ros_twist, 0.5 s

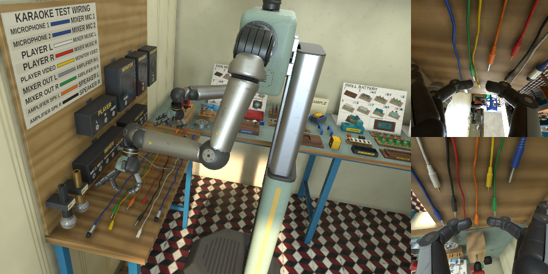R 472 -244 71, 15 -29 -94, 98 15 11, 24, tips 0 -22 129, 23 101 130, 0 20 130, -23 102 129. L 467 341 64, 0 42 -91, -100 -5 -2, 20, tips 0 19 129, 23 -103 129, 0 -18 131, -23 -103 129. Base. Camera 12 1140 821, 17 -86 -48, -97 -24 9

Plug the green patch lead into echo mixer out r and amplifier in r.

right_twist: {linear: {x: 0.093, y: 0.146, z: -0.052}, angular: {x: 0.08, y: 0.05, z: 0.06}}
right_gripper: {position: 0.024}
right_thumb: {thumb_x: 0.000, thumb_y: 0.000, thumb_z: 0.000}
right_index: {index_x: 0.000, index_y: 0.000, index_z: 0.000}
right_middle: {middle_x: 0.000, middle_y: 0.000, middle_z: 0.000}
right_ring: {ring_x: 0.000, ring_y: 0.000, ring_z: 0.000}
left_twist: {linear: {x: 0.039, y: 0.032, z: -0.064}, angular: {x: 0.00, y: 0.00, z: 0.00}}
left_gripper: {position: 0.020}
left_thumb: {thumb_x: 0.000, thumb_y: 0.000, thumb_z: 0.000}
left_index: {index_x: 0.000, index_y: 0.000, index_z: 0.000}
left_middle: {middle_x: 0.000, middle_y: 0.000, middle_z: 0.000}
left_ring: {ring_x: 0.000, ring_y: 0.000, ring_z: 0.000}
cmd_vel: {linear: {x: 0.000, y: 0.000}, angular: {z: 0.000}}
